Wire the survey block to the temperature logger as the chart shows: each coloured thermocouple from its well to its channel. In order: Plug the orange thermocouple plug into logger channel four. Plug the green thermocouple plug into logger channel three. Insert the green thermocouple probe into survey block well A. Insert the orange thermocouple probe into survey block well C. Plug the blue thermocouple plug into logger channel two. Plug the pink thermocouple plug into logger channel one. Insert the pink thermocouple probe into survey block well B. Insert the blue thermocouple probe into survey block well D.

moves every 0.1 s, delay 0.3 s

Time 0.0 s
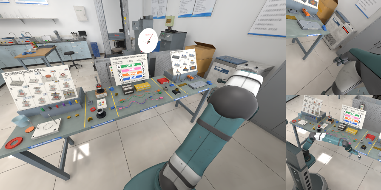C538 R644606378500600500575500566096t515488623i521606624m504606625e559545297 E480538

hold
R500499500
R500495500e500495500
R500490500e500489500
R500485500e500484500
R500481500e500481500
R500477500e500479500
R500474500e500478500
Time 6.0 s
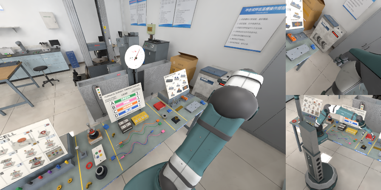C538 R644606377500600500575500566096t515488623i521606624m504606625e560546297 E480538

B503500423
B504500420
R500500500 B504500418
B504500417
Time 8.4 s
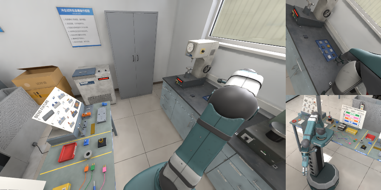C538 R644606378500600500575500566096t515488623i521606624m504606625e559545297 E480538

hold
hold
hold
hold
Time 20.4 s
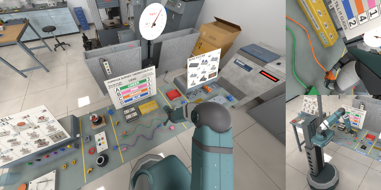C555 R558697342536592515461500592010t515529624i515564625m507545564e551566274 E565555

R491440495499498500500t501508498i502492498
R492446496499498500500t501510498i502490498
R493455497t501511497i501489497
R495466498500499500500t501513496i501487496
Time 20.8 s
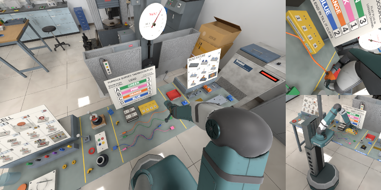C555 R554672341536592516459500591010t515529624i516564625m507545563e548549259 E565555

R496477499t501511497i501489496
R498488500t501506498i501493498m500501499
Rt501505499i501494499
R500500500m500500501
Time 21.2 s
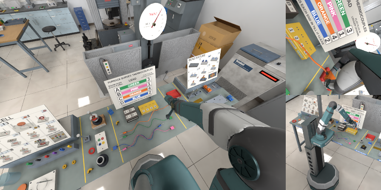C555 R552657340535592517457500590009t515530624i515564625m507545563e547542248 E565555

hold
hold
hold
B499500499
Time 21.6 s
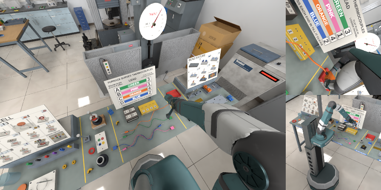C555 R552656340535592517457500590010t515529624i515564625m507545563e547541247 E565555

B492500499
B480500500
B467500500
B456500500
B447500500
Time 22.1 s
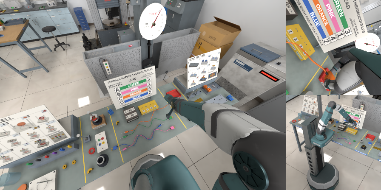C555 R551657339535592517457500590010t515529624i515564625m507545564e544541246 E565555

B441500500
B437500500
B437500500
B440500500
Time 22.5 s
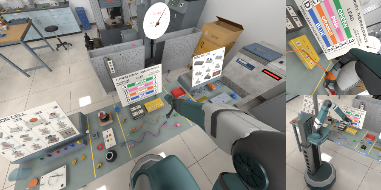C555 R551656340535592517457500590010t515529624i515564625m507545564e543541245 E565555

B447500500
B456500500
B466500500
B479500500
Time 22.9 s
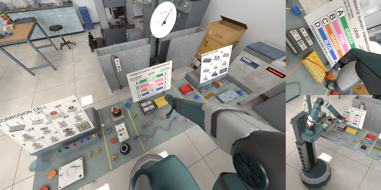C555 R552656340535592517457500590010t515529624i515564625m507545564e545541246 E565555

hold
hold
hold
hold
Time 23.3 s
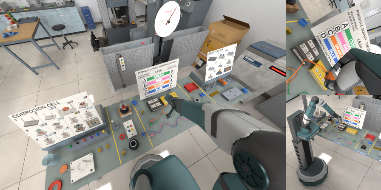C555 R552656340536592517457500590010t515529624i515564625m507545564e548541247 E565555

hold
hold
R501500500
R502501502501502502500t500507498i501493497
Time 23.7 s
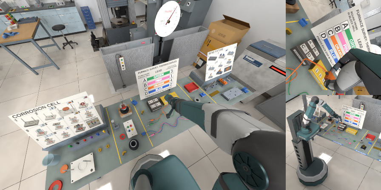C555 R552656340535592517457500590010t515529624i515564625m507545564e547541247 E565555

R504503506502507505500t500508498m500500499
R508505511504511509500t500509498i501491498
R512508515506515512500
R514510518507519515500
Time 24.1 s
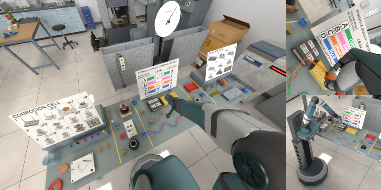C555 R552657340534593517460498591010t515529624i515563625m507545564e547542248 E565555

R517512520509521518500t501510498i502490497
R518513522510522520500t501512497i502488496
R519514522511523521500t501514496i502486495
R519513523512522522500t501516495i502485495
